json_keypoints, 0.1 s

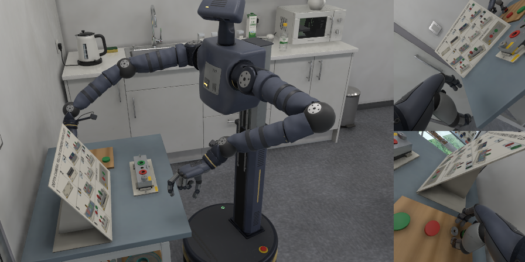R 696 -220 44, 0 0 -100, 50 87 0, 34, tips 15 23 125, 24 71 125, 6 71 125, -10 40 66, -21 39 60. L 439 329 122, 34 10 -94, -89 36 -29, 66, tips 15 -6 125, 24 -87 125, 7 -87 125, -10 -40 66, -21 -39 59. Base. Camera 873 1213 897, -43 -77 -48, -87 50 -2
{"right": {"points": [696.4, -219.4, 164.4, 682.8, -243.0, 44.5, 709.6, -196.5, 44.3], "thumb": [14.9, 22.6, 124.6], "index": [23.9, 71.3, 125.2], "middle": [6.3, 71.4, 125.2], "ring": [-9.8, 39.9, 66.0], "little": [-21.3, 39.3, 59.6]}, "left": {"points": [398.0, 317.6, 234.2, 400.8, 344.3, 109.7, 477.0, 313.8, 134.3], "thumb": [15.3, -6.1, 124.5], "index": [24.1, -86.8, 125.4], "middle": [6.9, -86.8, 125.4], "ring": [-9.8, -40.1, 65.6], "little": [-21.2, -38.7, 59.4]}, "base": [0.0, 0.0, 0.000]}

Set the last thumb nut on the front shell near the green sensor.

{"right": {"points": [696.1, -219.4, 150.1, 682.5, -243.1, 30.1, 709.6, -196.3, 30.0], "thumb": [15.1, 22.5, 124.6], "middle": [6.3, 71.5, 125.2], "ring": [-9.8, 39.8, 65.9], "little": [-20.7, 39.4, 59.1]}, "left": {"points": [398.2, 317.8, 234.0, 400.9, 344.6, 109.4, 477.2, 314.0, 134.1], "thumb": [15.4, -6.4, 124.5], "index": [24.0, -86.2, 125.3], "middle": [6.8, -87.0, 125.4], "ring": [-9.8, -40.2, 65.8], "little": [-20.9, -38.7, 59.5]}, "base": [-0.1, 0.0, 0.001]}
